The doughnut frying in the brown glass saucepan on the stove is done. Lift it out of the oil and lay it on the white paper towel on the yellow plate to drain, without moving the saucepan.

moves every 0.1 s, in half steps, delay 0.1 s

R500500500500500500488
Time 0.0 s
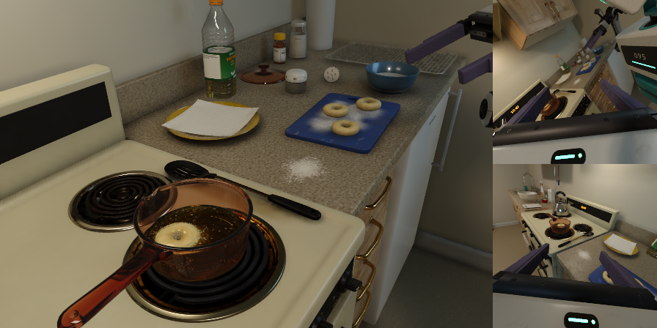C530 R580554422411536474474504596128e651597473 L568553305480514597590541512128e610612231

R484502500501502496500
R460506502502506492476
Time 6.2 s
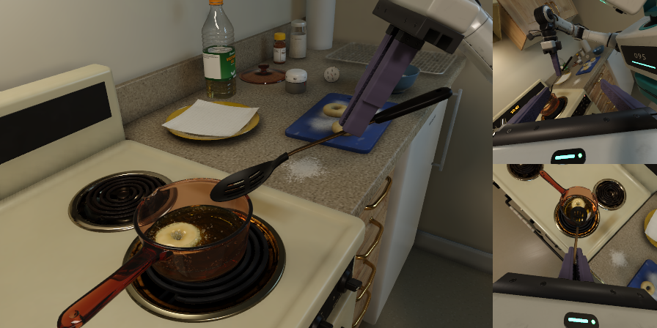C530 R532556366459591498494500600008e580526433 L568553305480514597590541512128e610612231

R500500498
hold
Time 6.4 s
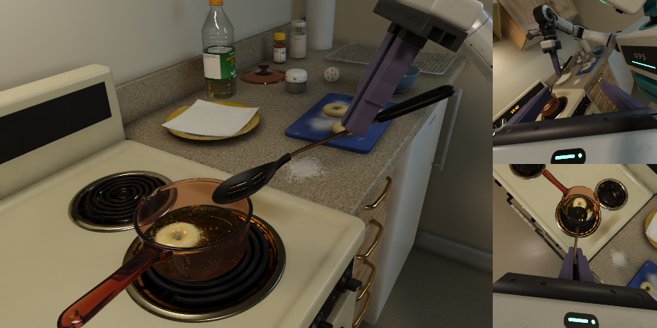C530 R533556365459591497493500600008e580526433 L568553305480514597590541512128e610612231

hold
R496504501499500498500
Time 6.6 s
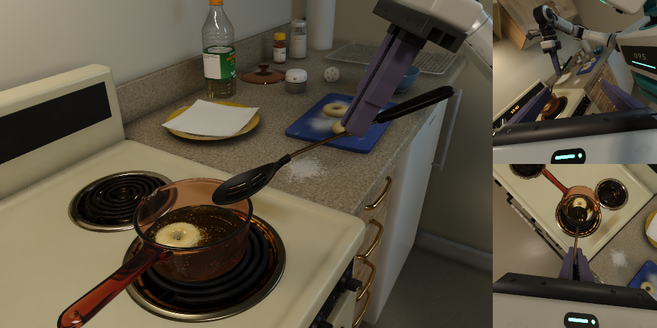C530 R533556365459591497493500600008e580526433 L568553305480514597590541512128e610612231

R490510500500500494500
R478514499500502485500
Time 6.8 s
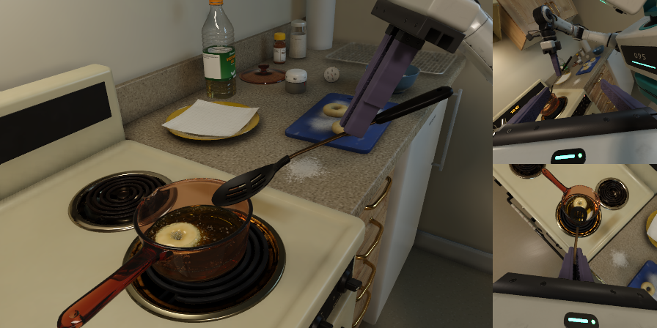C530 R532557365461592497493500600008e579526433 L568553305480514597590541512128e610612231

R470512497501502478500
R466504498503500472500e481494452
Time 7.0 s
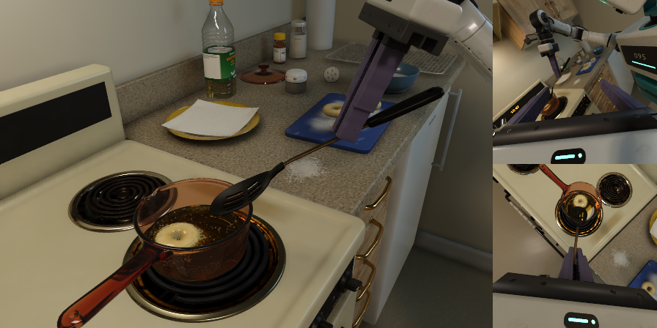C530 R529558365467594497493501600008e578527431 L568553305480514597590541512128e610612231

R464498497503500472500e486486441
R466498498502500476500e490488442
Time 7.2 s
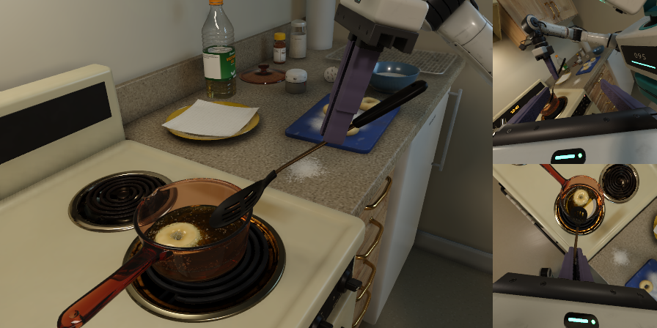C530 R526559365479598498493500600008e575526426 L568553305480514597590541512128e610612231

R469506499500500482500e492494451
R475516500e492500473
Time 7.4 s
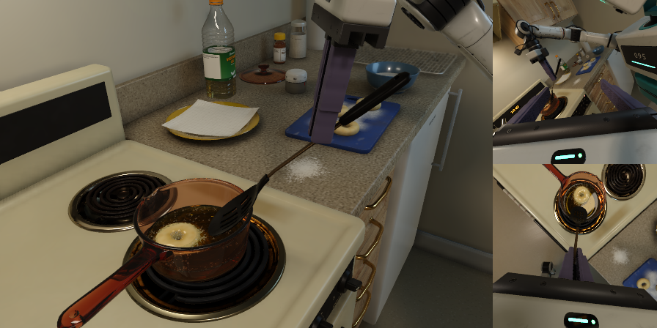C530 R522559365488599499493500600008e574525419 L568553305480514597590541512128e610612231

R482522500
R487524501501500504500
